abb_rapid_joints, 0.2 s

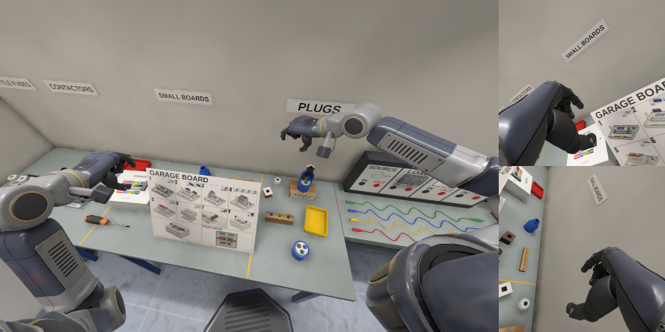R joints 69 91 -87 101 91 -40 -19, 552 -236 329, 35 -2 -94, 66 71 23, 40, tips 15 9 124, 15 85 125, 7 43 74, -10 40 66, -22 39 60. L joints 50 31 -24 126 39 -94 -6, 467 283 346, 38 -6 -92, -91 14 -39, 32, tips 15 -15 125, 15 -78 126, 7 -44 74, -10 -40 66, -22 -39 59. Torso joints 684. Base. Camera 112 -12 724, 66 -10 -74, -15 -99 0
T_ROB_R: MoveAbsJ [69.2,91.1,-87.2,100.9,90.9,-40.0,-18.6], vmax, fine, tool0;
T_ROB_R: g_MoveTo 40.0;
T_ROB_R: Set_thumb [14.8,8.9,124.1];
T_ROB_R: Set_index [14.9,84.6,125.2];
T_ROB_R: Set_middle [6.7,43.2,73.9];
T_ROB_R: Set_ring [-9.7,40.1,65.8];
T_ROB_R: Set_little [-21.6,38.8,59.8];
T_ROB_L: MoveAbsJ [50.4,31.5,-23.5,126.4,39.3,-93.8,-6.3], vmax, fine, tool0;
T_ROB_L: g_MoveTo 31.6;
T_ROB_L: Set_thumb [15.4,-14.5,124.5];
T_ROB_L: Set_index [15.1,-78.3,125.7];
T_ROB_L: Set_middle [6.6,-43.9,74.4];
T_ROB_L: Set_ring [-9.8,-40.3,66.0];
T_ROB_L: Set_little [-21.6,-39.4,59.3];
Set_torso [684.0];
Set_base [0.0,0.0,0.0];

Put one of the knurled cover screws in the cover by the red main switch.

T_ROB_R: MoveAbsJ [67.9,89.5,-88.2,100.7,90.7,-39.8,-21.0], vmax, fine, tool0;
T_ROB_R: g_MoveTo 31.1;
T_ROB_R: Set_thumb [14.8,17.4,124.1];
T_ROB_R: Set_index [14.8,76.1,125.2];
T_ROB_R: Set_middle [6.7,43.6,73.6];
T_ROB_R: Set_ring [-9.9,40.2,65.2];
T_ROB_R: Set_little [-21.4,38.8,59.4];
T_ROB_L: MoveAbsJ [50.4,31.5,-23.5,126.3,39.3,-93.8,-6.3], vmax, fine, tool0;
T_ROB_L: g_MoveTo 31.2;
T_ROB_L: Set_thumb [15.3,-14.7,124.5];
T_ROB_L: Set_index [15.0,-78.5,125.7];
T_ROB_L: Set_middle [6.6,-43.9,74.5];
T_ROB_L: Set_ring [-9.8,-40.4,66.2];
T_ROB_L: Set_little [-20.8,-39.5,59.5];
Set_base [0.0,-0.2,0.0];
